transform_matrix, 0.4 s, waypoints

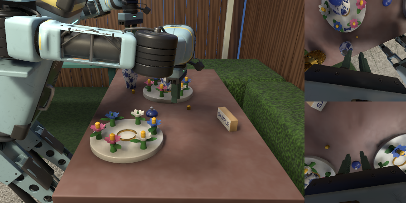R 505 -27 99, -1 0 -100, -46 -89 0, 28. L 359 299 255, 0 0 -100, -75 -66 0, 22. Base. Camera 322 -869 461, 10 91 -40, 99 -11 -1
right matrix: 0.889 -0.459 -0.007 0.505 -0.459 -0.889 -0.001 -0.027 -0.006 0.004 -1.000 0.099; gripper: 0.028
left matrix: 0.664 -0.748 -0.005 0.359 -0.748 -0.664 -0.001 0.299 -0.003 0.004 -1.000 0.255; gripper: 0.022
base: 0.000 0.000 0.000

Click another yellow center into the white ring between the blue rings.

right matrix: 0.889 -0.457 -0.001 0.578 -0.457 -0.889 -0.001 0.062 -0.001 0.001 -1.000 0.050
left matrix: 0.664 -0.748 -0.005 0.359 -0.748 -0.664 -0.002 0.298 -0.002 0.005 -1.000 0.255
